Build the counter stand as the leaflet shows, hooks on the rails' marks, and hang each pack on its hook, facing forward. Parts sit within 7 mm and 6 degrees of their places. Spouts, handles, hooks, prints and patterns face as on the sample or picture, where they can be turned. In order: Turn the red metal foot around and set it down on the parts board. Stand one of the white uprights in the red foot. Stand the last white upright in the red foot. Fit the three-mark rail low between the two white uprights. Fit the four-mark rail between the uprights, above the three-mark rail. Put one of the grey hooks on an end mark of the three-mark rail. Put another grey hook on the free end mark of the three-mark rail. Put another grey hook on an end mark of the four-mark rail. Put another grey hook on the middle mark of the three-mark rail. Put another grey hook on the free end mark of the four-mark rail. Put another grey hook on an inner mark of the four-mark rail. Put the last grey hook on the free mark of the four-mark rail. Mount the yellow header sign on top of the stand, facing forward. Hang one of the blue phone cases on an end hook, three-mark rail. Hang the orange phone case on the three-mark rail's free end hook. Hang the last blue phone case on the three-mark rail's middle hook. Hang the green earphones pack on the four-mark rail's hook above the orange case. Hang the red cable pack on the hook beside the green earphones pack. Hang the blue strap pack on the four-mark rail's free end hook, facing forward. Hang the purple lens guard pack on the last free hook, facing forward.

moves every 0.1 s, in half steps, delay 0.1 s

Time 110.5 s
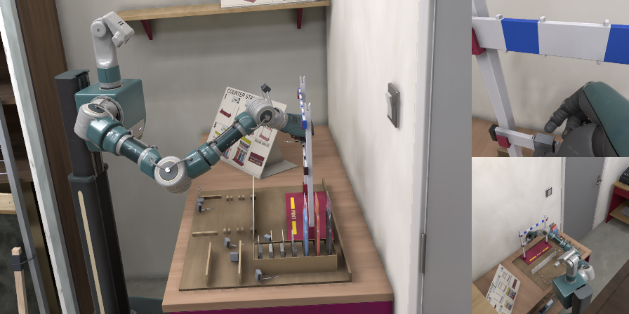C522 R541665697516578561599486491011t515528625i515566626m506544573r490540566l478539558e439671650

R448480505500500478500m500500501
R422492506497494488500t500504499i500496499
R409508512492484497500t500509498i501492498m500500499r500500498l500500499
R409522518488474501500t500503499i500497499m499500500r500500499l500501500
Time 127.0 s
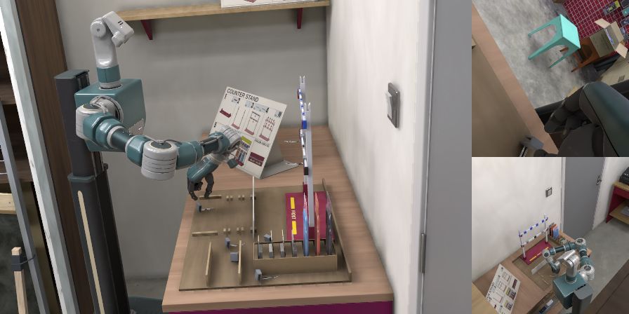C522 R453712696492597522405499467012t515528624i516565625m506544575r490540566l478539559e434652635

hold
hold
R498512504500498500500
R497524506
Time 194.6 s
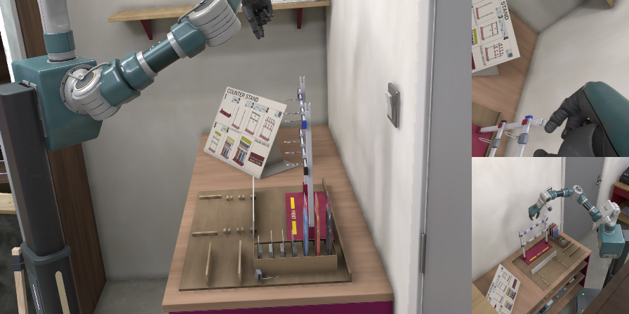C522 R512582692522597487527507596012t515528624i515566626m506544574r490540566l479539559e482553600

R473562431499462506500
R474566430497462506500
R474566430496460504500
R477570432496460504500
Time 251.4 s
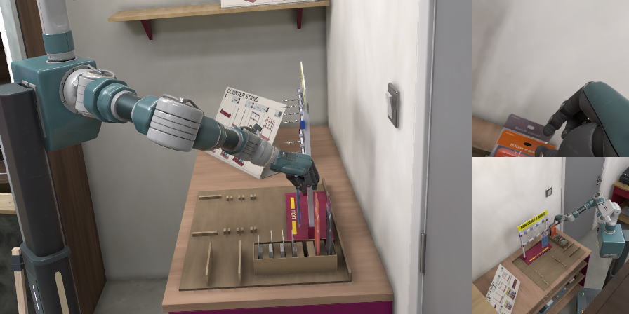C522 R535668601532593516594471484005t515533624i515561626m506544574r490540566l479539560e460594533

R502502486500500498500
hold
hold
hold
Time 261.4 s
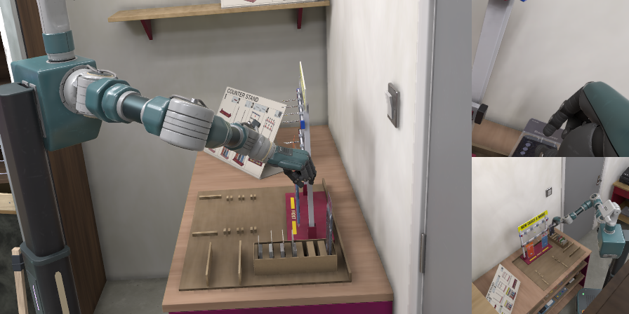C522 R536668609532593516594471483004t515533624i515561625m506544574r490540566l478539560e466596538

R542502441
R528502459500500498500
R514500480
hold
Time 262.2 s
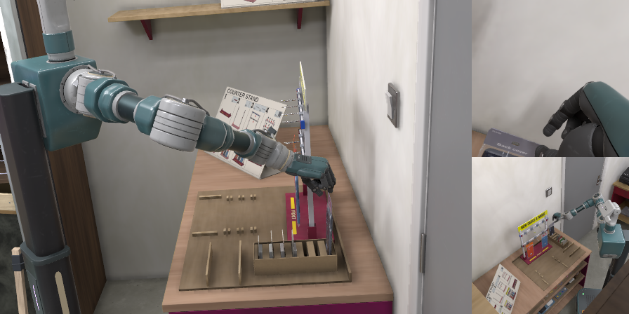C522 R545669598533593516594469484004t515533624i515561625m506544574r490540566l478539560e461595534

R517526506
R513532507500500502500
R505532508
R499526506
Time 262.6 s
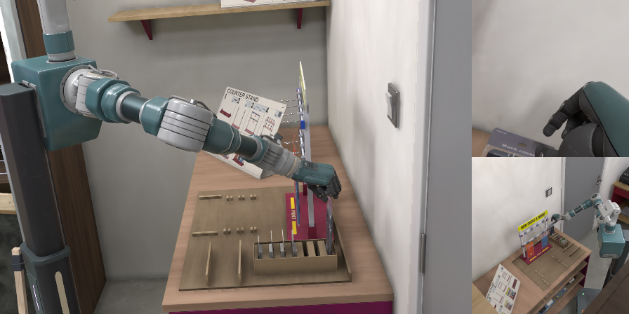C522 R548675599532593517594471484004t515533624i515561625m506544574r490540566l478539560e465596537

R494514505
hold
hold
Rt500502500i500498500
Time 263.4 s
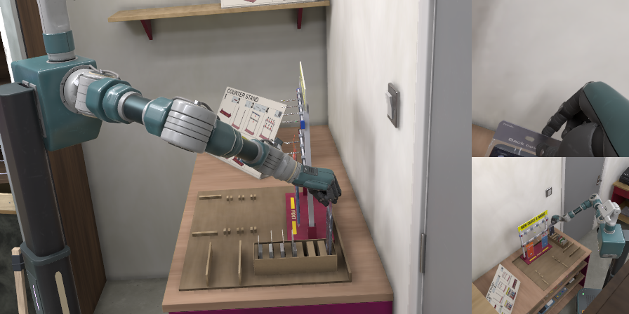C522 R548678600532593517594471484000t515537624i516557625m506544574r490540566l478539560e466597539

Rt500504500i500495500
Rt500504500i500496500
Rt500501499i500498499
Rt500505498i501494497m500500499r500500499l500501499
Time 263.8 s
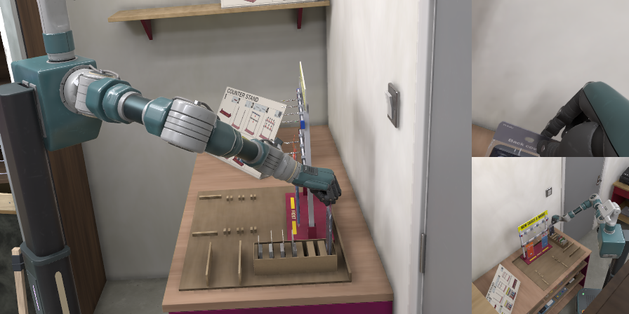C522 R548678600532593517594471484000t515539625i516554626m506544574r490540566l478539560e466597539

Rt501510496i502490495m500500497r500500497l501500497
Rt501514495l501501497
Rt502515495i502491496m500500497r500500497
Rt501512496i502489496m500500497r500500497l501501497
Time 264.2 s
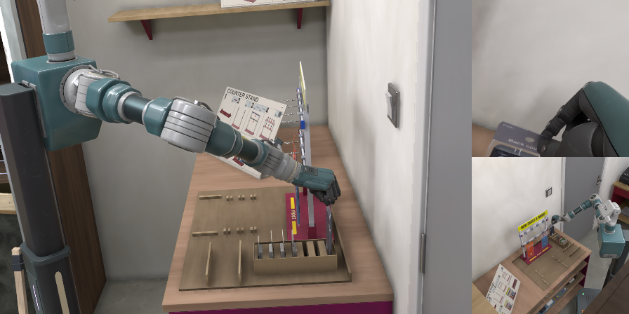C522 R548678600532593517594471484000t515541624i517553625m507544571r490540563l479539557e466597539

R498486500500500502500t501510497i502487496m500500497r500500497
R498468500500502504500
R498444500501504508500m500500497r500500497l500500498
R494424503501506512500
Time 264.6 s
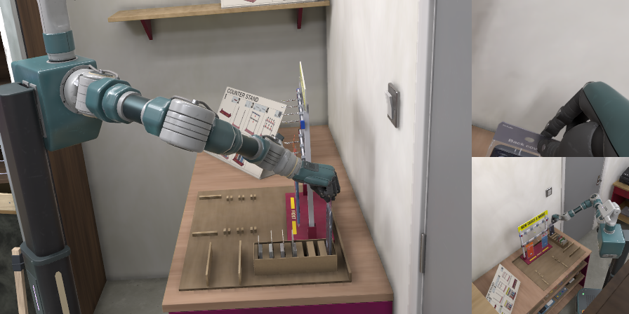C522 R548674600530594517595473483000t515540624i517552626m507544568r490540560l479540554e466597538

R476420517501506512500
R446434542501502508500t502512496i502489496m500500497r500501498l500501498
R424450560
R413462568500502500500
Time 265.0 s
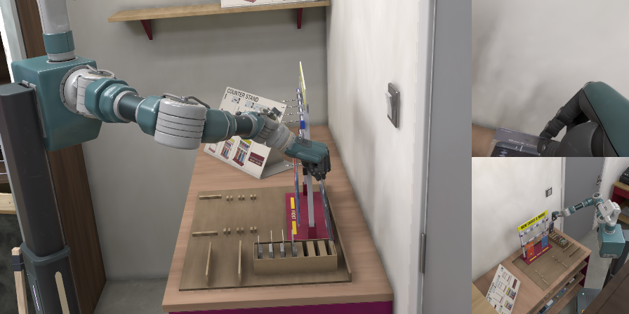C522 R541660605524596517596480481000t515540624i518552626m507544564r491541558l479541552e463594535

R413468572m500501499r499501499l500501499
R416474577
R420478583500500498500e542504538
R423484589r500502499e554502555
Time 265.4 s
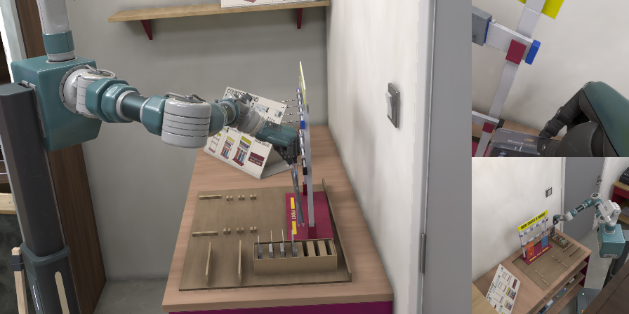C522 R524653620524596517596479479000t515541624i518552626m507545563r490542556l478542551e466595538

R432492594e562502574
R440502599498502498500
R453514604
R467524606
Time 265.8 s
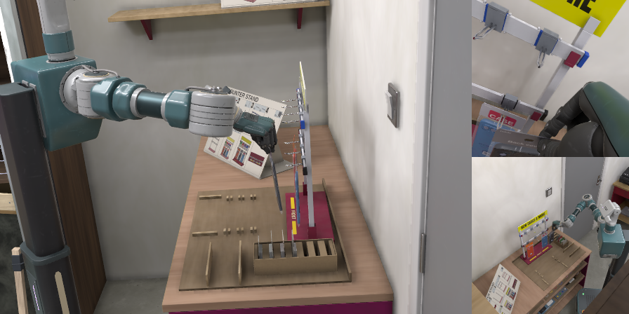C522 R511652640527595516595477479000t515541624i518552626m507545563r490543556l478542551e478596554

R483536604500500498500
R499546601e534530609
R518552591502502498500e522528596
R540548578e512524579
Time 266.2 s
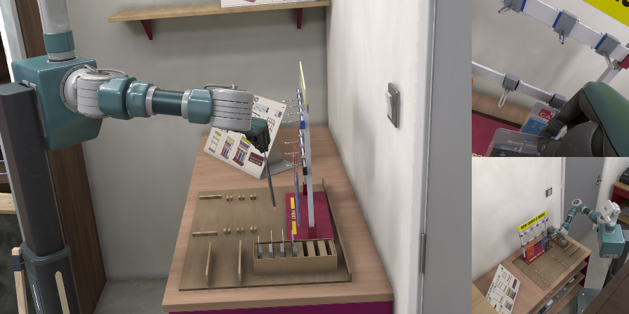C522 R509661661528595515595476479000t515541624i518552626m507545563r490543556l478542551e489602578

R550536553t503512496e505518550
R549518523e502504516
R536504502
hold
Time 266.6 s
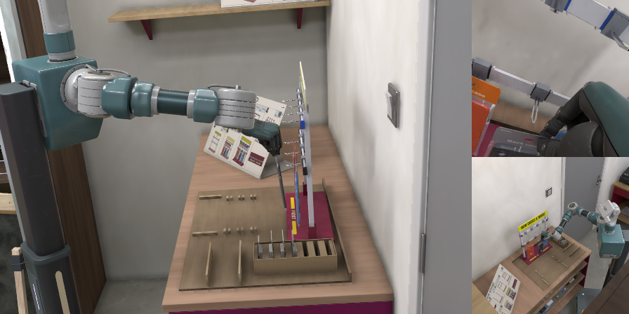C522 R519667671528595515594476478000t516541624i518552626m507545563r490543556l478542551e490605590

hold
R496498502
hold
R500500500500502500500
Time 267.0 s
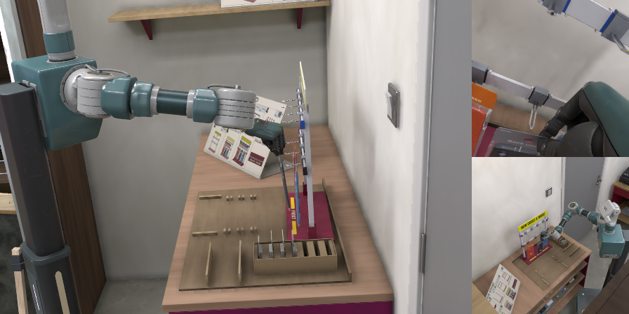C522 R520667671528595516594476478000t516541624i518552626m507545563r490543556l478542551e490605589

R504500498502506502500
R508500499502510504500
R514500499502510504500
R520500500502506502500
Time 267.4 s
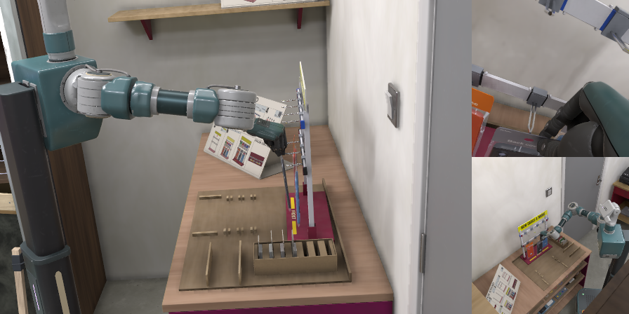C522 R522668670527595516594478473000t516541624i518552626m507545563r490543556l478542551e490605590

R524498497
R526496497
R526496497
R522500498t504512496
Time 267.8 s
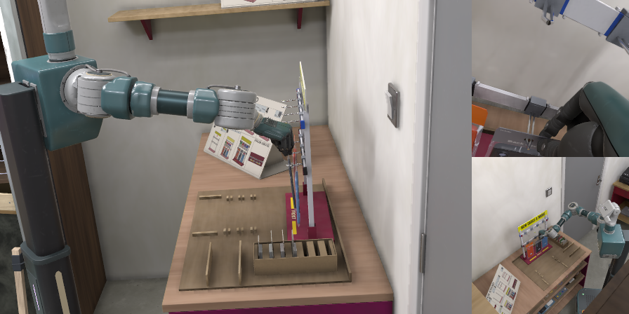C522 R528668670527595516593478471000t516541624i518552626m507545563r490543556l478542551e490605590

R518502500
R512502501
hold
hold
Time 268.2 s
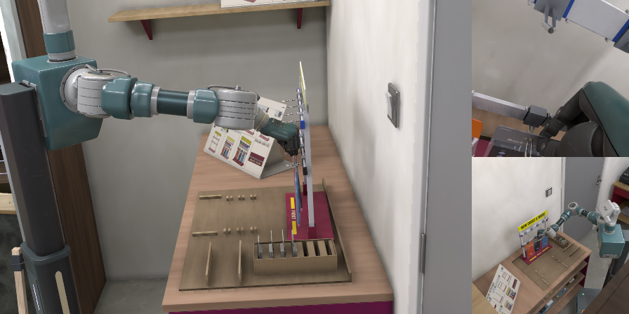C522 R532668670527595516593478471000t516541624i518552626m507545563r490543556l478542551e490605590

hold
Rt502506498i500494498
Rt499500500i500499500
Rt500499500i500501500
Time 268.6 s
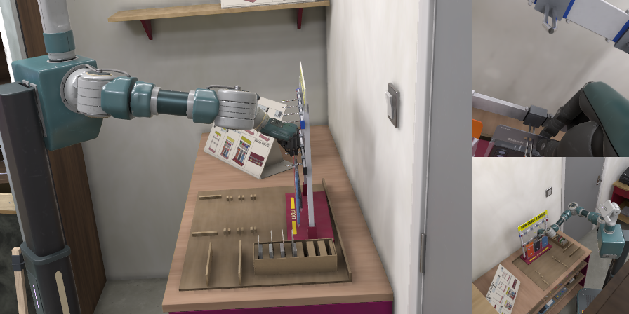C522 R532668670527595516593478471000t516540624i518553626m507545563r490543556l478542551e490605590

Rt500498500i500501500
Ri500504500
Rt501498499i500508501
Rt501498499i500507500
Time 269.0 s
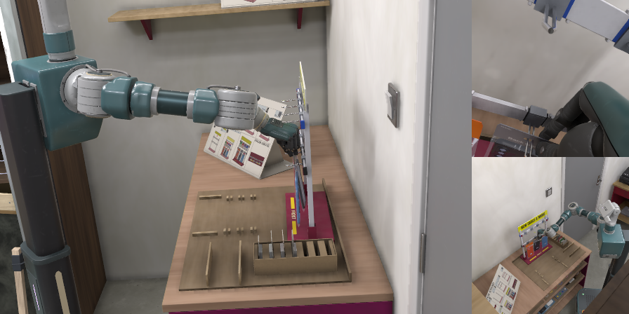C522 R532668670527595516593478471000t516537625i518552626m507545563r490543556l478542551e490605590

Ri500506500
Rt499500500i499503499m500499504r500498504l500499503
Rm500498507r500499503
R496490500i499500500m500498508r500498507l501498506
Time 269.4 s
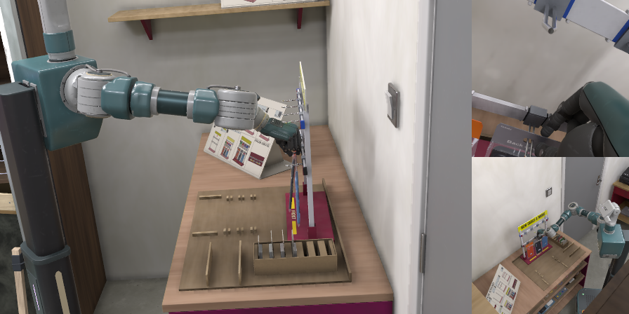C522 R532668670527595516593478471000t516536624i518558626m507544565r490542558l478541552e490605590

R496478500m500500506l500499503
R492468501t499497500i498502499m500501504r500500504
R486466499m500501503r500500502l500500502e502482498
R468474497i499503500r500500502
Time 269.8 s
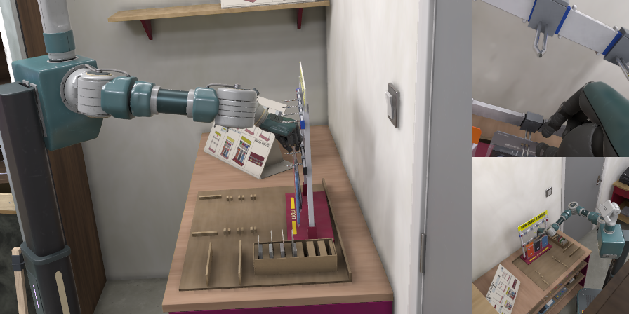C522 R531664670527595516593478471001t515535624i516559625m507543573r490541563l478540556e490604589

R439486494
R425506476l500500502
R434524447500498502500r500499501
R448538423500496502500e484504427
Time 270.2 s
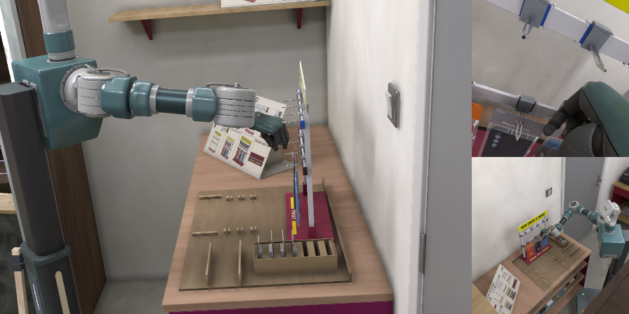C522 R520663666527595516593478471004t515533624i516561626m507544574r490541565l478540559e490603587

R454542412498494502500l501499501
R456542412498494502500
R458542412500494504500
R464544411500494504500
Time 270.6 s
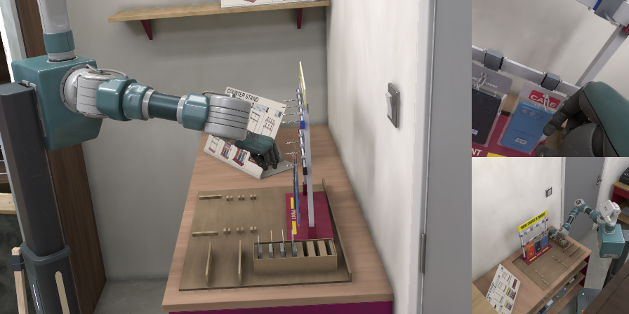C522 R511671648525595517595480475004t515533624i516561626m507544574r490540566l479539560e486605571

R470544409498494502500
R478544406498494502500
R484544405500494502500
R492544404500494502500
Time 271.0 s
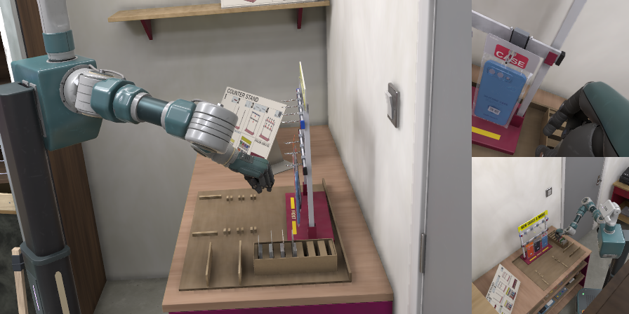C522 R505681629522596518596482479004t515533624i516561626m507544574r490540566l479539560e477604554

R496544406500494502500
R500544407500494502500
R501542411498494502500
R502534423498494502500
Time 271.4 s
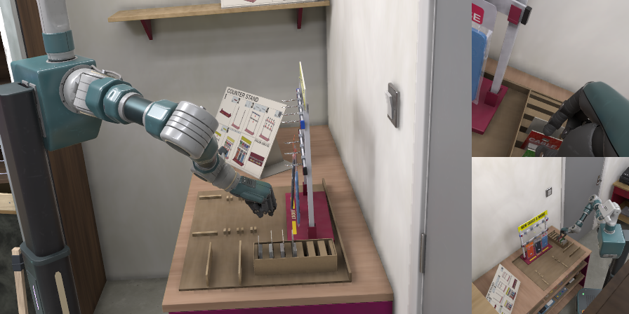C522 R505690609519596519597484484004t515533624i516561626m507544574r490540566l479539560e467600540

R500526444500496502500
R498514466
R499506486
hold
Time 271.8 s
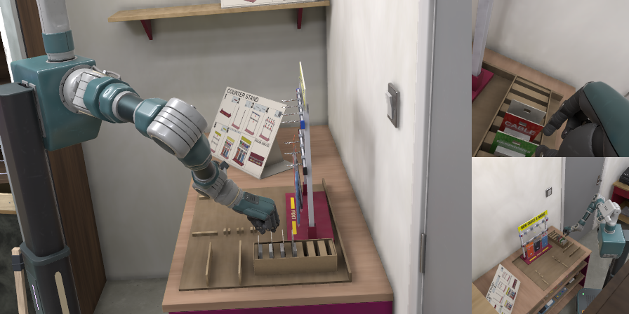C522 R505695598518597519598485486004t515533624i516561626m507544574r490540566l479539560e461596534

hold
hold
hold
hold
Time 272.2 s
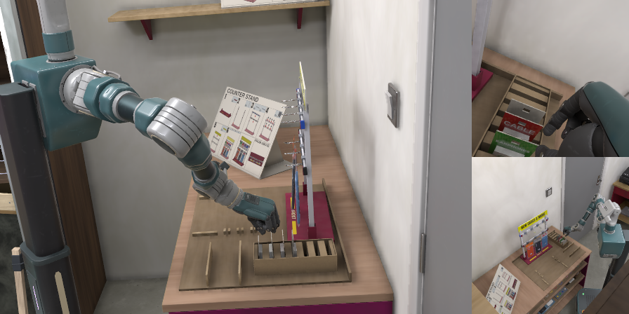C522 R506695598518597519598485486004t515533624i516561626m507544574r490540566l479539560e461596534

R498498502
hold
hold
hold
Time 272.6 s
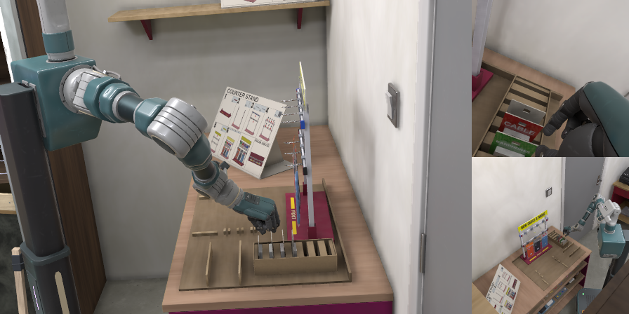C522 R506695599518597519598485486004t515533624i516561626m507544574r490540566l479539560e461596534

R502510504500498502500
R507520507500496502500
R509530507498496502500
R505532508
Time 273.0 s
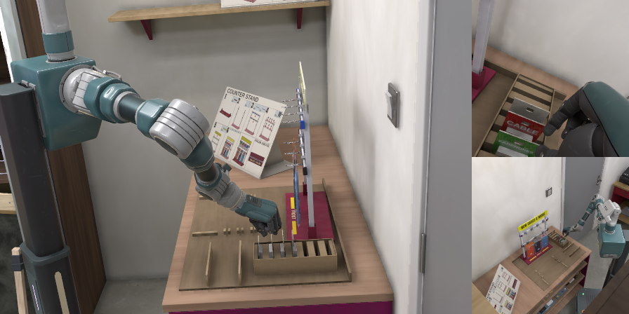C522 R507698599516597519598486488004t515533624i516561626m507544574r490540566l479539560e462597535

R503530508
R499526506
R496516504
hold
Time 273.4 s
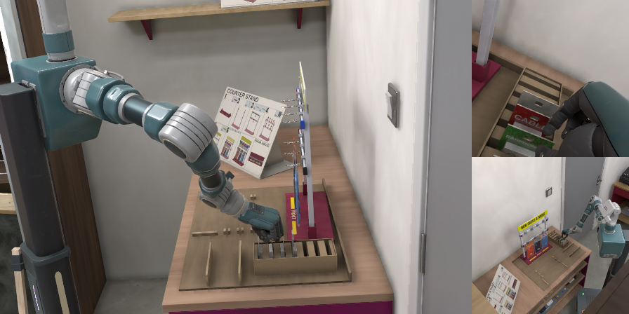C522 R508704601516597519598486488004t515533624i516561626m507544574r490540566l479539560e466601539

hold
Rt500502500i500497500
Rt500504500i500494500
hold
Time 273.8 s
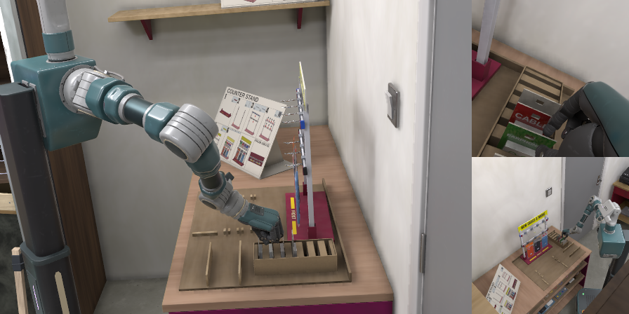C522 R508704601516597519598486488003t515534624i516560626m507544574r490540566l479539560e466601539

Rt500504500i501494500
Rt500504500i501494499
Rt500504500
Rt500504500
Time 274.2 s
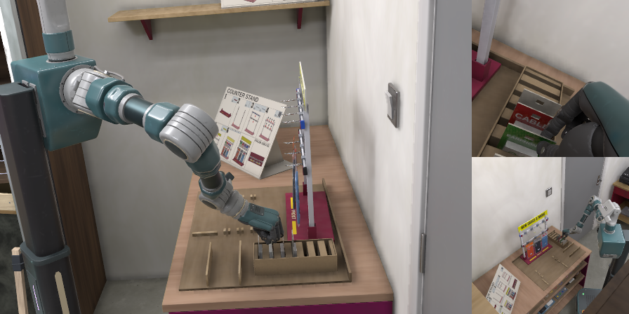C522 R508704601516597519598486488000t515539624i517553626m507544574r490540566l479539560e466601539

Rt500503499i500496499l500500499
Rt501507497i501491497m500500498r500501498l500500498
Rt501510496i502487495m500500497r500500497l501500497
Rm500500497r500500497
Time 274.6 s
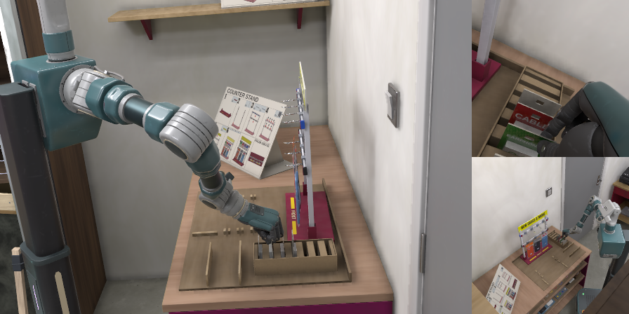C522 R508704601516597519598486488000t515540624i517552626m507544573r490540565l479539559e466601539

Rt501511496m500500497r500500497l501501497
Ri502489496m500500497r500500497
R496494500m500500497r500500497l500500498
R498478500500502500500m500500497r500500497l500500498
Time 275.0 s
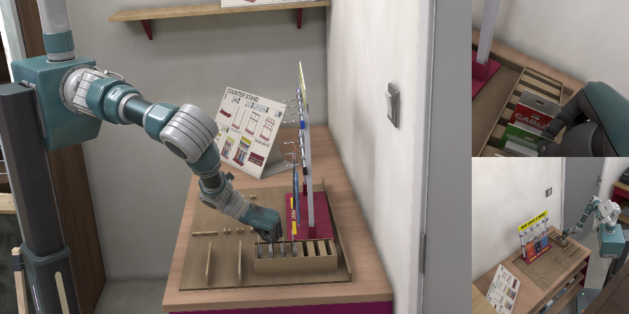C522 R508704601516597519598486488000t515540624i517552625m507544569r490540561l479540555e466601539

R498458500500504500500
R496436502500506500500m500500497r500501497l500501498
R498422514500508500500
R499422544500506500500m500500497l500501498
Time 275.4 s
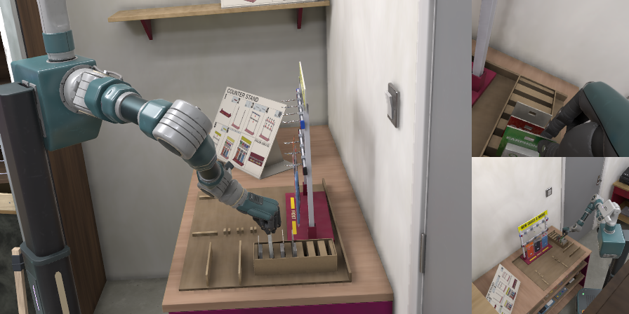C522 R508695601516597518598486485000t515540624i517551626m507544566r491541558l479540553e463598536

R502430574500504498500m500501498r499501499
R502438592
R502442596500502496500e547516545
R502444596m500500499r500501499l500501499e552510555
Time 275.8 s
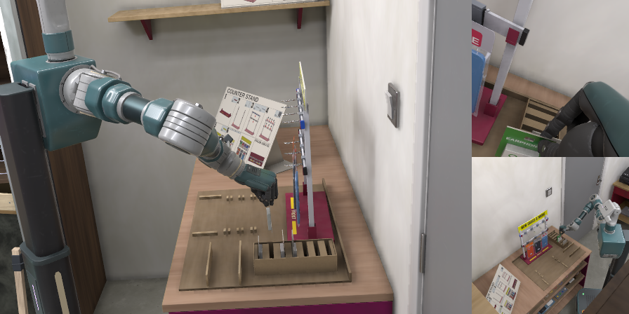C522 R508681616518597518597486482000t515540624i517551626m507545563r490542557l479541551e466598539

R502444594502500496500e551508563
R502444594502500496500e549506567
R500444595500500496500
R500442595500500496500
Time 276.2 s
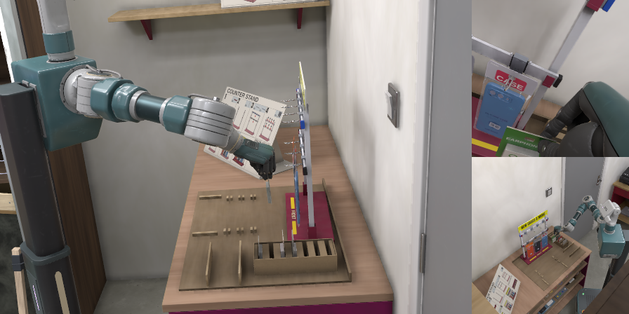C522 R509669636521596518597483482000t515540624i517551625m507545563r490542556l478542551e477600552

R502444594500502496500
R502444594500502496500
R500444597500500496500e535488587
R500442595502500496500e528482592
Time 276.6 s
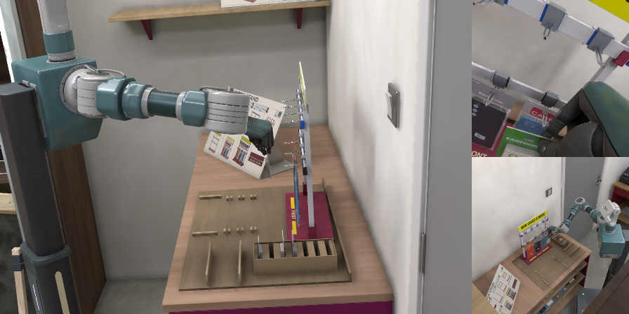C522 R510658656523596517596480481000t515540624i517551625m507545562r490542556l478542551e486601570

R500442595502500496500
R500444595500500496500
R500446595500500496500
R502444594
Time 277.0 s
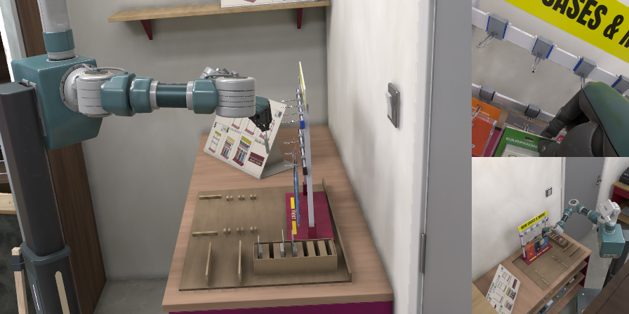C522 R511646676526595517596478481000t515540624i517551625m507545562r490542556l478542551e491597589

R506444592502502496500e503474588
R519448582
R533456565500500496500t503510497r500501500
R542474536
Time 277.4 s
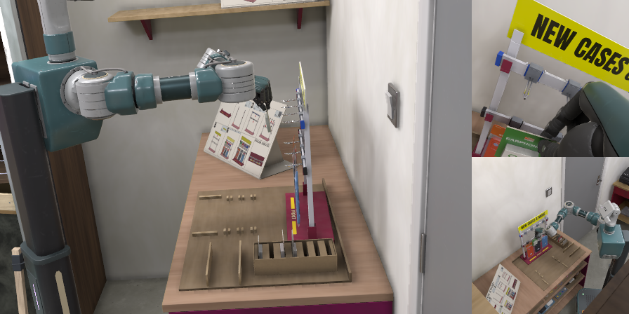C522 R515635694528594517595476480000t515540624i517551625m507545562r490542556l478542551e491593608

R537490510
R522498498
hold
hold
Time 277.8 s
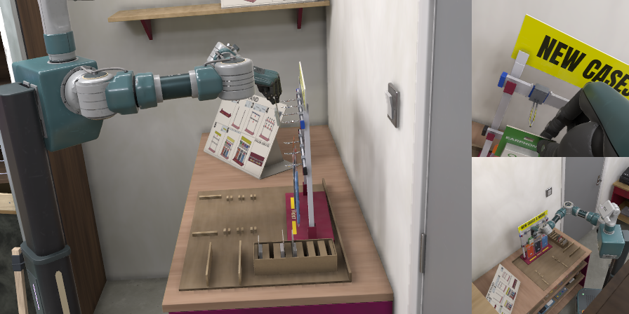C522 R522633697528594517595475480000t516540624i517551625m507545562r490543556l478542551e491592611

R494498503
hold
hold
R506498499502500500500
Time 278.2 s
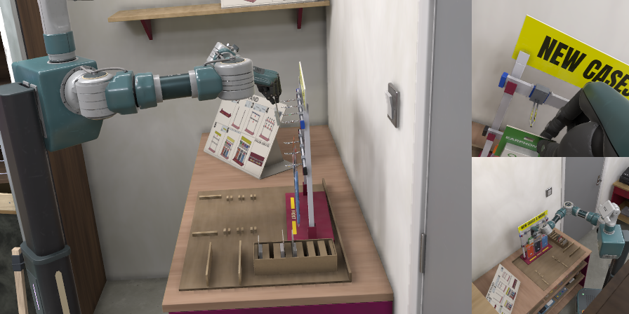C522 R521633697529594517595475480000t516540624i517551625m507545562r490543556l478542551e491592611

R514498499504500502500
R520500498
R522500500502498502500
R524498499
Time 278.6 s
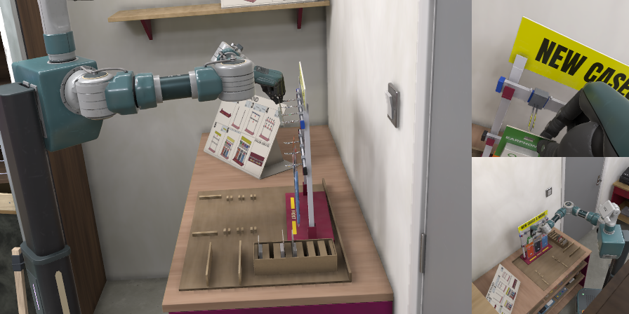C522 R525633697528594519595476480000t516540624i517551625m507545562r490543556l478542551e491592610

R524498497e502496496
R522498498e500496498
R522500500e500500498
R518504500e500506498
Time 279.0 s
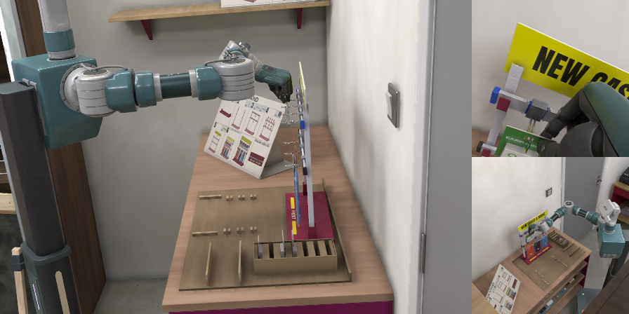C522 R531633696527594520595477481000t516540624i517551625m507545562r490543556l478542551e491591609

R514502501e500504500
hold
R498500500
hold
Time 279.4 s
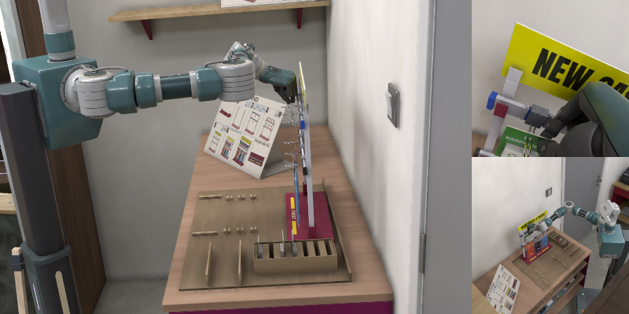C522 R534634696527594520595477481000t516540624i517551625m507545562r490543556l478542551e491592609

hold
hold
hold
hold
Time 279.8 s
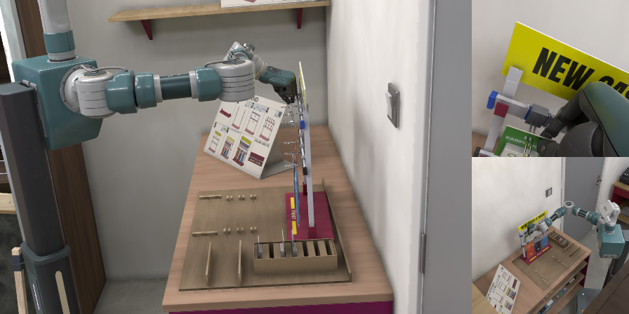C522 R533634696527594520595477481000t516540624i517551625m507545562r490543556l478542551e491592609

R496498498t501511496
hold
hold
hold
Rt501508497i501492497
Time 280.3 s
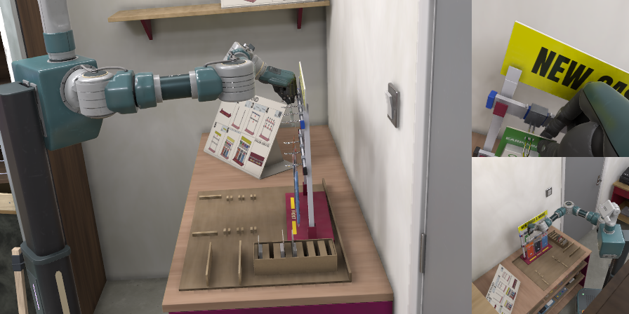C522 R533634696527594520595477481000t515540624i517551625m507545562r490543556l478542551e491592608

Rt500503499i500497499
Rt500499500i500501500
Rt500499500i500501500
Rt500498500i500502500
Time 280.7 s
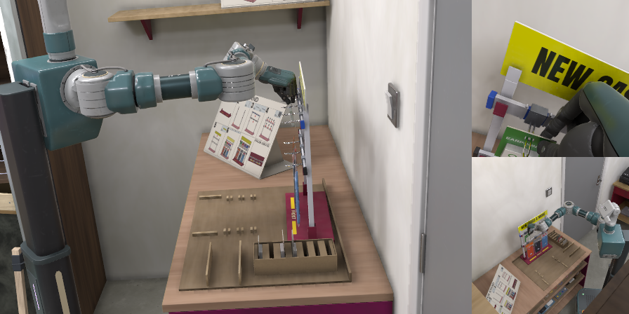C522 R533634696527594520595477481000t515539624i516553626m507545562r490543556l478542551e491592608

Rt500498500i500502500
Rt501497500i500503500
Rt501499500i500504500m500500502r500499502l500499501
R496496500i499503500m500499505r500497503l500499503
